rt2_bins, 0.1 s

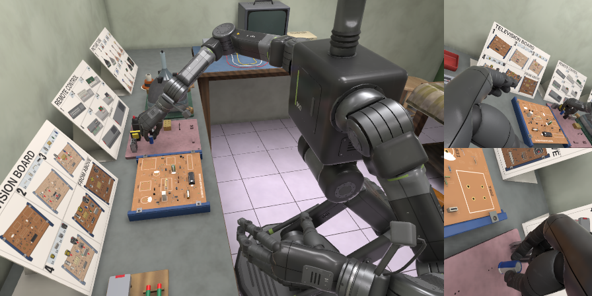R 559 -290 59, 19 -28 -94, 83 55 0, 5, tips 15 31 125, 16 59 126, 7 43 70, -10 41 62, -21 39 56. L 277 351 281, 9 -96 -27, -99 -8 -7, 96, tips 15 12 123, 21 -106 124, 4 -106 125, -13 -107 122, -28 -104 102. Base. Camera 414 658 685, -11 -79 -60, -99 15 -1

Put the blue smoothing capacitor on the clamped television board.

0 126 137 133 128 128 147 255 128 128 128 128 128 128 128 128 128 128 128 128 128 128 128 128 128 128 128 128 128 0 128 128 128 128 128 128 128 128 128 128 128 128 128 128 128 128 128 128
